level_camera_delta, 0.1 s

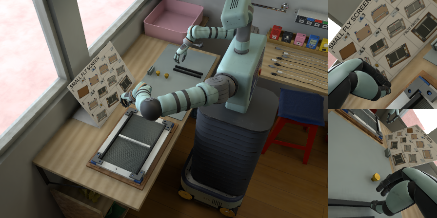R 103 1287 1541, -4 100 -2, -85 -4 -52, 20, tips 13 23 104, 18 55 105, 4 56 105. L -200 1257 1140, -8 100 4, 90 9 -42, 0, tips 12 -35 104, 18 -42 105, 3 -41 105. Base. Camera 1384, 0 75 66, 100 0 0

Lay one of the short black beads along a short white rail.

R506507496500482499499t500500500i500501500m500499501 L500500500t501497499i500503499m501500500 B500500500
